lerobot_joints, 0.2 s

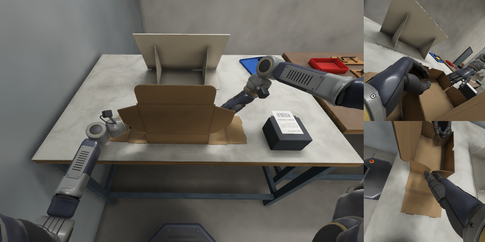R joints 39 97 -109 65 129 -73 -52, 509 -216 829, -31 -21 -93, 25 92 -29, 29, tips 56 104 74, 27 143 96, 4 153 102, -17 145 98, -40 123 85. L joints 59 30 -66 83 105 -49 -2, 540 85 851, -2 -97 -22, -99 5 -13, 13, tips 18 -34 124, 24 -61 126, 8 -62 126, -10 -41 65, -21 -40 58. Torso joints 469. Base. Head 0 50. Camera 109 -1 1326, 64 0 -77, 0 -100 0
{"right_j1.pos": 39.1, "right_j2.pos": 96.7, "right_j3.pos": -109.3, "right_j4.pos": 65.0, "right_j5.pos": 128.9, "right_j6.pos": -73.4, "right_j7.pos": -51.8, "right_grip.pos": 30, "right_thumb_x.pos": 55.8, "right_thumb_y.pos": 103.6, "right_thumb_z.pos": 74.4, "right_index_x.pos": 26.5, "right_index_y.pos": 142.8, "right_index_z.pos": 96.1, "right_middle_x.pos": 3.7, "right_middle_y.pos": 152.8, "right_middle_z.pos": 102.0, "right_ring_x.pos": -17.3, "right_ring_y.pos": 144.8, "right_ring_z.pos": 97.6, "right_little_x.pos": -40.0, "right_little_y.pos": 122.8, "right_little_z.pos": 85.4, "left_j1.pos": 58.6, "left_j2.pos": 29.6, "left_j3.pos": -66.0, "left_j4.pos": 82.6, "left_j5.pos": 104.9, "left_j6.pos": -48.6, "left_j7.pos": -2.3, "left_grip.pos": 13, "left_thumb_x.pos": 17.9, "left_thumb_y.pos": -33.8, "left_thumb_z.pos": 123.7, "left_index_x.pos": 24.0, "left_index_y.pos": -61.1, "left_index_z.pos": 125.8, "left_middle_x.pos": 8.0, "left_middle_y.pos": -61.7, "left_middle_z.pos": 125.5, "left_ring_x.pos": -9.5, "left_ring_y.pos": -40.6, "left_ring_z.pos": 64.9, "left_little_x.pos": -21.2, "left_little_y.pos": -39.7, "left_little_z.pos": 58.2, "t1.pos": 469.2, "forward.pos": 0.0, "left.pos": 0.0, "turn_left.pos": 0.0, "pan.pos": 0.1, "tilt.pos": 49.9}

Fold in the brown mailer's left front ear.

{"right_j1.pos": 34.5, "right_j2.pos": 95.7, "right_j3.pos": -109.3, "right_j4.pos": 61.1, "right_j5.pos": 129.7, "right_j6.pos": -76.7, "right_j7.pos": -52.9, "right_grip.pos": 32, "right_thumb_x.pos": 55.9, "right_thumb_y.pos": 103.6, "right_thumb_z.pos": 74.4, "right_index_x.pos": 28.4, "right_index_y.pos": 144.2, "right_index_z.pos": 93.7, "right_middle_x.pos": 3.9, "right_middle_y.pos": 153.0, "right_middle_z.pos": 101.7, "right_ring_x.pos": -17.9, "right_ring_y.pos": 144.9, "right_ring_z.pos": 97.5, "right_little_x.pos": -40.1, "right_little_y.pos": 122.8, "right_little_z.pos": 85.3, "left_j1.pos": 58.6, "left_j2.pos": 28.4, "left_j3.pos": -65.8, "left_j4.pos": 81.6, "left_j5.pos": 105.6, "left_j6.pos": -48.9, "left_j7.pos": -3.2, "left_grip.pos": 16, "left_thumb_x.pos": 14.6, "left_thumb_y.pos": -30.6, "left_thumb_z.pos": 123.9, "left_index_x.pos": 23.5, "left_index_y.pos": -60.6, "left_index_z.pos": 125.3, "left_middle_x.pos": 5.8, "left_middle_y.pos": -60.2, "left_middle_z.pos": 124.6, "left_ring_x.pos": -9.5, "left_ring_y.pos": -40.6, "left_ring_z.pos": 65.1, "left_little_x.pos": -21.0, "left_little_y.pos": -39.7, "left_little_z.pos": 58.2, "t1.pos": 468.1, "forward.pos": 0.0, "left.pos": 0.0, "turn_left.pos": 0.0, "pan.pos": 0.1, "tilt.pos": 49.8}
